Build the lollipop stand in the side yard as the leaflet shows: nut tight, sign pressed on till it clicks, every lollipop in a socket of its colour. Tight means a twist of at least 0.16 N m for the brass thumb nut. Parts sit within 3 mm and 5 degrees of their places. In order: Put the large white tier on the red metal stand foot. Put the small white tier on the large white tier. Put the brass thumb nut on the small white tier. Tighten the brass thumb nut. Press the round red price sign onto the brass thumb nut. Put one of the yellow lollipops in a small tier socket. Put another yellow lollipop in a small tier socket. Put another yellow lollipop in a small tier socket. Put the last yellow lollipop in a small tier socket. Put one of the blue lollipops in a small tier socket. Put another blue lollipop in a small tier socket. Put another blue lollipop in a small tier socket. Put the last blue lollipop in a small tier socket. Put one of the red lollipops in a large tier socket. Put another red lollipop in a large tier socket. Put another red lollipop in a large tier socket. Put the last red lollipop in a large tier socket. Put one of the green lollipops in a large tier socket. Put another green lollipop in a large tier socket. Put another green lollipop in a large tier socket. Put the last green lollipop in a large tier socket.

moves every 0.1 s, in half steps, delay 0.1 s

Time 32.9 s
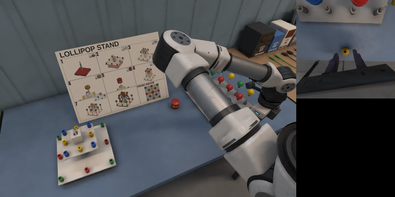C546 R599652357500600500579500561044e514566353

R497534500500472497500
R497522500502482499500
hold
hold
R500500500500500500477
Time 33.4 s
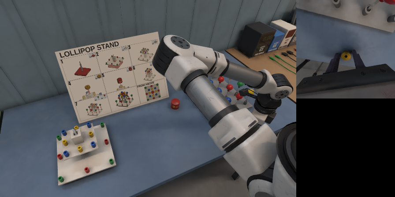C546 R598659357501600500566499575040e514569354

hold
hold
hold
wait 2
R500488500
R490476497500498500500
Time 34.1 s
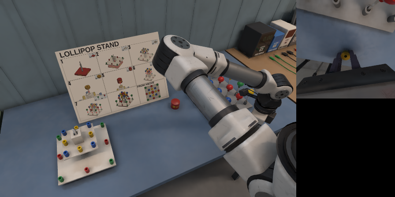C546 R598659357501600500566499575025e514569354

R444466492500488500500
R391462485498476501500
R365460482500464500500
R368460482500460500500
R374460483498454501500e398480366
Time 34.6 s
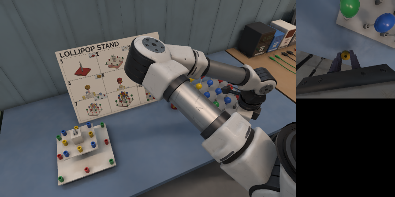C546 R578650353501600501551499586025e497562339

R374460483497450500500e403508355
R373462481497444500500e417508347
R374462483498440501500e439492348
R374462483500436503500e463478349
R374462483500434500500
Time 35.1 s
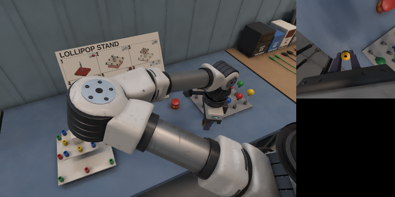C546 R546640348501600500506500600025e476560301

R372462484500432500500
R372462484498430501500
R374462483498430501500
R374462483500430500500
R373462481500432500500e520486414
